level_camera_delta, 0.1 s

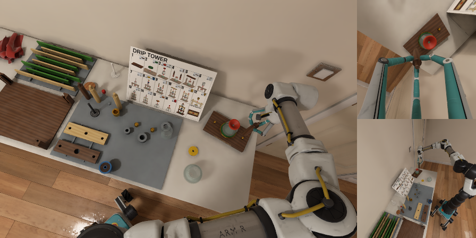R 429 786 297, -1 100 2, 20 -2 98, 20, tips 0 -15 198, 15 9 199, -15 9 199. Base. Camera 1001, 10 92 37, 99 -10 0

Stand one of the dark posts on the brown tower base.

R517546496500505499485t500510497i483491493m519491492 B500500500
